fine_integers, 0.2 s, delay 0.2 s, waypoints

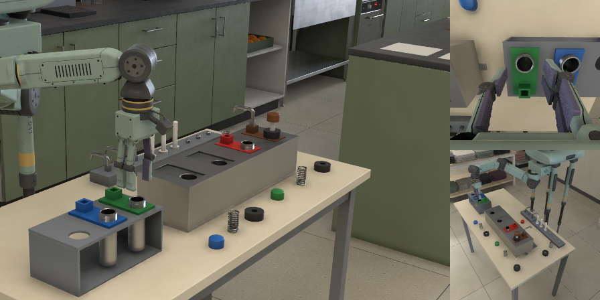R 755 -137 179, 0 0 -100, 0 -100 0, 54. Base. Camera 1713 -1282 753, -51 80 -32, 83 56 5
75526,-13749,17890,-31397,15,20,5426,0,0,0

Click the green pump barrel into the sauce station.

75526,-13749,16390,-31441,153,-95,5426,-66,17,0
